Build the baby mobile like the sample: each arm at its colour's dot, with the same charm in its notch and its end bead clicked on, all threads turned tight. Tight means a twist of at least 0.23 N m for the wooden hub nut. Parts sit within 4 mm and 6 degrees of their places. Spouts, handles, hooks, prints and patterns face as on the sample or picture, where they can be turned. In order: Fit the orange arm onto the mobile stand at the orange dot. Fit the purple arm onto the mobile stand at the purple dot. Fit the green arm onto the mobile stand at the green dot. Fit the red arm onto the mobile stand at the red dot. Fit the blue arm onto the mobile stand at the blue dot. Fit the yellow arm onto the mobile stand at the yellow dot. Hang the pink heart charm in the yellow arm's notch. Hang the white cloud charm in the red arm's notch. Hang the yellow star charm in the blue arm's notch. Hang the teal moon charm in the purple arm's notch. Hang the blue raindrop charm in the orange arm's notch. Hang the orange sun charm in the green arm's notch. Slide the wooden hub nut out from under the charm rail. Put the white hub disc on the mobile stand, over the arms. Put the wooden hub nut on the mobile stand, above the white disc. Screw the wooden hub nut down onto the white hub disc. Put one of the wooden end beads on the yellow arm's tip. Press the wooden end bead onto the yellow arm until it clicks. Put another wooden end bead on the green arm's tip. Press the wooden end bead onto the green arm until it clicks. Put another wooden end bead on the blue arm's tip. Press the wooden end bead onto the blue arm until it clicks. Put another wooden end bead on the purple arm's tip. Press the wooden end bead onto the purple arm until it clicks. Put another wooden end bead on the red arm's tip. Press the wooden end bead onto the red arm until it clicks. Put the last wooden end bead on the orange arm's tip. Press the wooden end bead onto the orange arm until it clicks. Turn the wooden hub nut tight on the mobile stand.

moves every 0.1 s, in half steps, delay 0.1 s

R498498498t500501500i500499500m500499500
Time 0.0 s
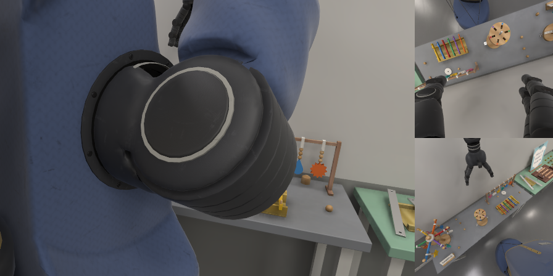C515 R489491507500600500418500557152t500408677i515590678m485590678e524404397

R504502496t500509500i500491500m500491500
R515508493t500512500i500488500m500488500
R535520487t500511499i500489499m500489499
R556534479t500508499i500490499m500490499
R579546471t500506500i500489500m500489500
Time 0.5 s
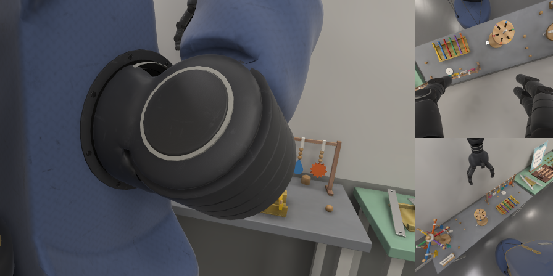C515 R494495505500600500418500557133t500421677i515577678m485577678e529405396

R593552464t500506500i500488500m500488500e591514474
R600558462t500506500i500488500m500488500e591516470
R598558462t500507500i500488500m500488500e587520471
R591554466t500508500i500488500m500488500e578522475
R579548471t500509500i500488500m500488500e566522478
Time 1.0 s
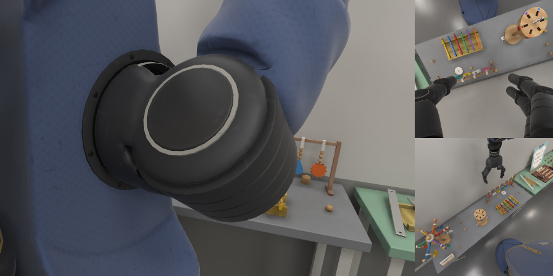C515 R519510496500600500418500557105t500431677i515559678m485559678e552409389

R560536477t500509500i500488500m500488500
R540522483t500509500i500488500m500488500
R519510492t500509500i500488500m500488500
R504502496t500510500i500488500m500488500
Rt500510500i500488500m500488500
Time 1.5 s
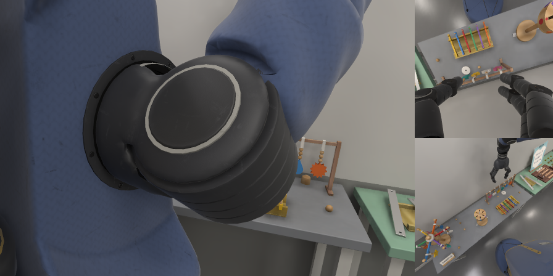C515 R532517492500600500418500557073t500445677i515541678m485541678e564413384

Rt500512500i500488500m500488500
Rt500512500i500488500m500488500
Rt500512500i500488500m500488500
Rt500512500i500495500m500495500
R494496499t500512500i500495500m500495500
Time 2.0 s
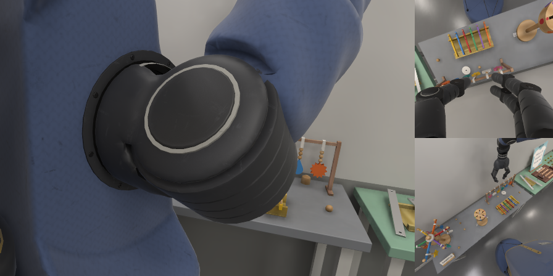C515 R532517491500600500418500557035t500465677i515522678m485522678e564413384

Rt500513500i500496500m500496500
Rt500505500i500499500m500499500
Rt500508497i500492498m500492498
Rt500504500i500499500m500499500
Rt500508498i500495498m500495498
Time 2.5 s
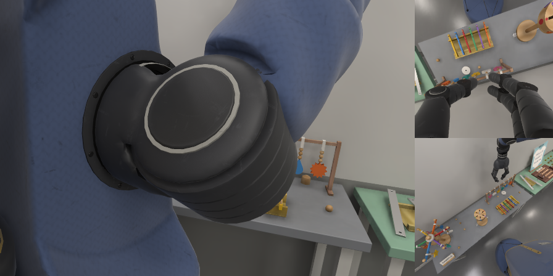C515 R532517491500600500418500557016t500478675i515517677m485517677e564412384

Rt500515495i500489496m500489496
Rt500501500i500499500m500499500
Rt500496502i500505502m500505502e503496506
Re505492506
Re509492509
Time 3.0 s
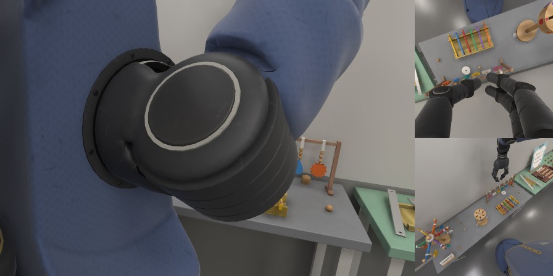C515 R532517492500600500418500557013t500481676i515517678m485517678e564411384

Re511494509
Re511490511
Re513488511
Re513488511
Re515486513
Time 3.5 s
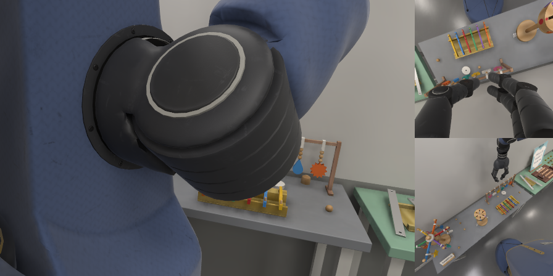C515 R532517491500600500418500557015t500480676i515518678m485518678e567408386

R498500500e515486515
Re515484515
Re515482515
Re517480515
Re517482517
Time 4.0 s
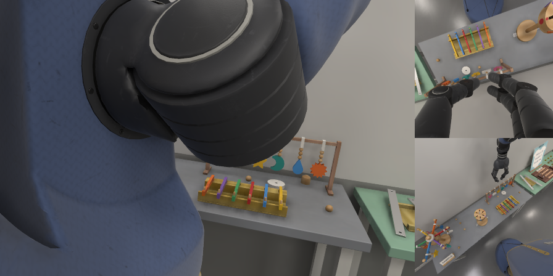C515 R532517492500600499418500557015t500480676i515518678m485518678e569403388

Re517482517
Re517482517
Re517482517
Re515482517
Re513482517
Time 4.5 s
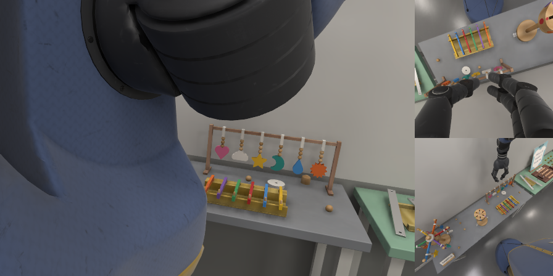C515 R532517492500600499418500557015t500480676i515518678m485518678e574396393

Re513484517
Re513484517
Re513484517
Re513484517
Re511484517
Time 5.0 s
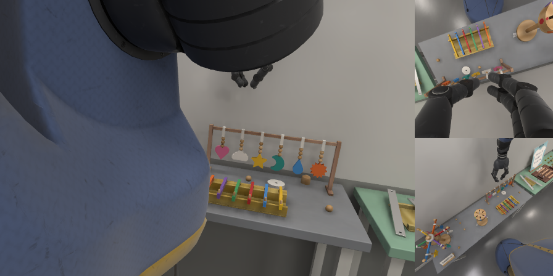C515 R532517491500600499418500557015t500480676i515518678m485518678e576392396

Re511484517
Re510484519
Re510484519
Re510484519
R496498500e510484519
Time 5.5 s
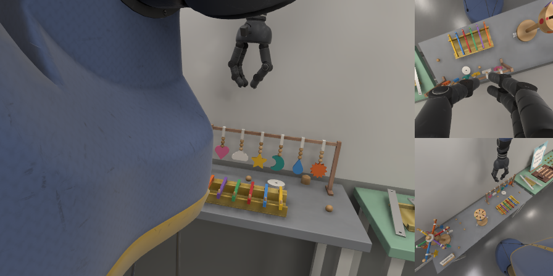C515 R532517491500600499418500557015t500480676i515518678m485518678e579385401

Re508484519
Re508484519
Re508486519
Re507488515
R496496500e507492513
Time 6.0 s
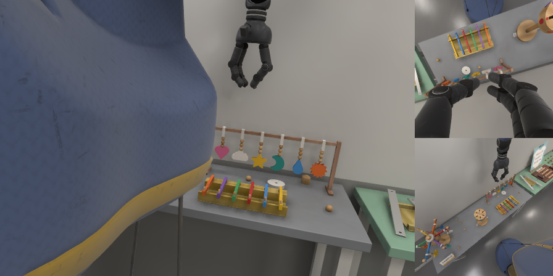C515 R532517491500600499418500557015t500480676i515518678m485518678e580380405

Re505494512
Re505494510
Re503496508
Re503496508
hold
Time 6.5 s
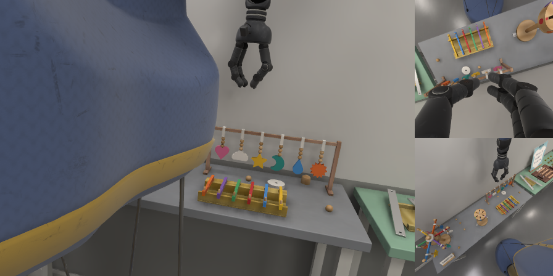C515 R531517492500600499418500557015t500480676i515518678m485518678e581378407

hold
Re504502504
hold
hold
hold
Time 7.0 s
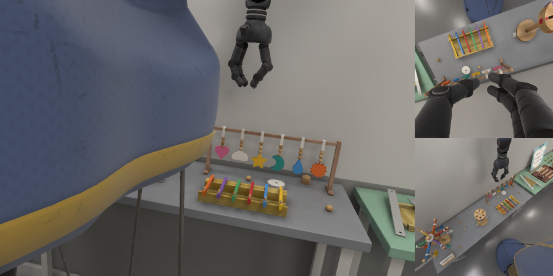C515 R532517492500600500418500557015t500480676i515518678m485518678e581377408

hold
hold
B497502506
B490507519
B482513536
R488494499 B474518551
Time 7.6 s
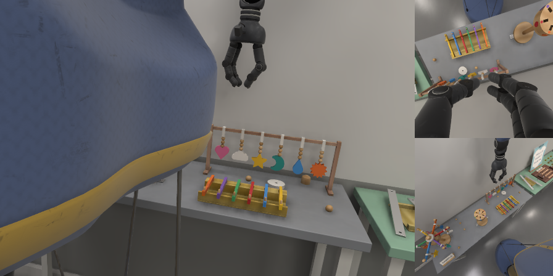C515 R524517494499600500416500554015t500480676i515518678m485518678e578377410

B468522562
B465524568
B465524568
B468522562
B473518552
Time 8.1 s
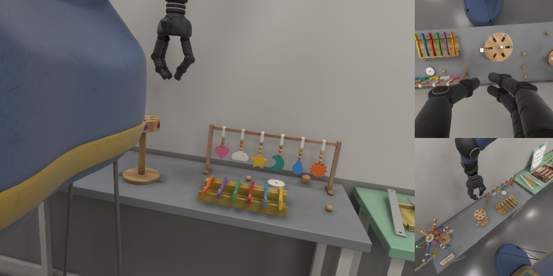C515 R466517500500600499406501533015t500480676i515518678m485518678e541377430

B481513539
B490508521
hold
hold
hold
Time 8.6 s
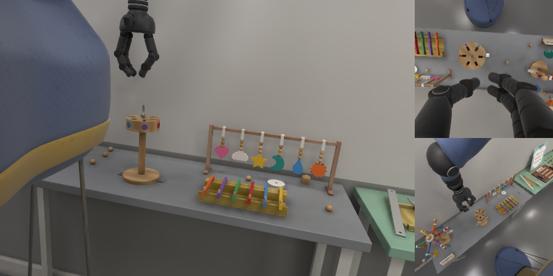C515 R444517499500600499403501524015t500480676i515518678m485518678e520377438

hold
hold
hold
hold
hold
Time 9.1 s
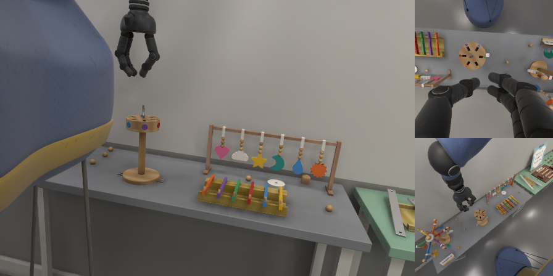C515 R444517498500600500403500524015t500480676i515518678m485518678e520377438

hold
hold
R507506493
R517516483
R539532471
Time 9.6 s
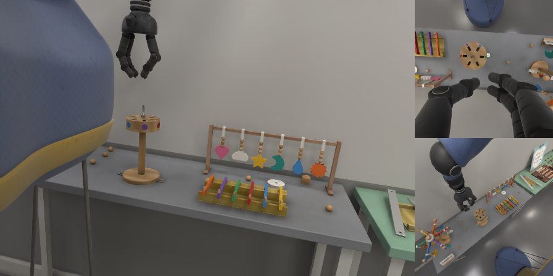C515 R446519497500600499403500524015t500480676i515518678m485518678e522378437

R555546463e551522490
R572560452e563528487
R581566447e572534484
R585572445e576542482
R585576445e572546482
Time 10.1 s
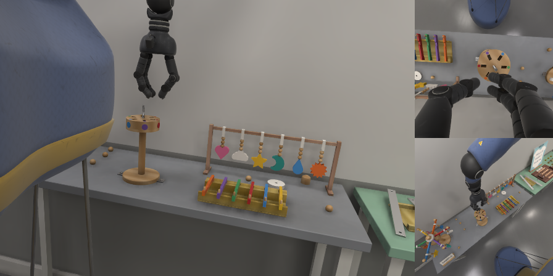C515 R466535485500600500403500524015t500480676i515518678m485518678e539385433

R583576449e570548482
R581578451e568552484
R580582453e566556484
R580584455e562558481
R580586453e558560481
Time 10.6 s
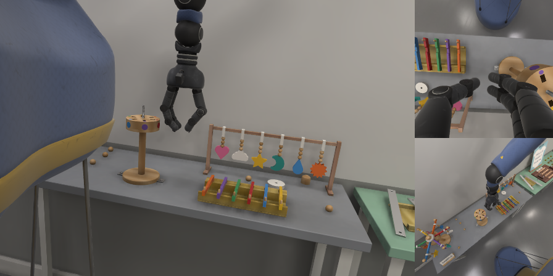C515 R488557473500600499403500524015t500480676i515518678m485518678e557398428

R576584454e564568477
R568578460502500498500e583594467
R559572465e596620454
R544558474e582610455
R530542482e553586466
